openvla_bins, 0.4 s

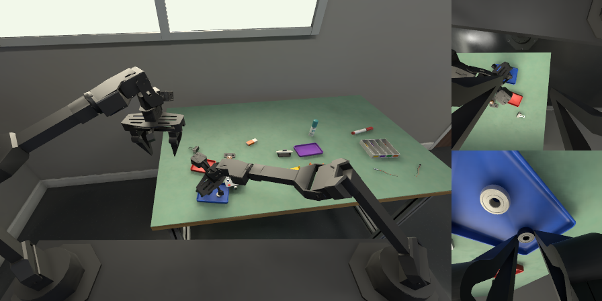R -76 153 848, -34 48 81, -61 53 -58, 23. L -173 1 580, 6 76 65, -99 -4 14, 66. Camera 712, 0 -73 -68

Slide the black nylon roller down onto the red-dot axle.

130 107 108 128 130 128 73 128 128 128 128 128 128 255
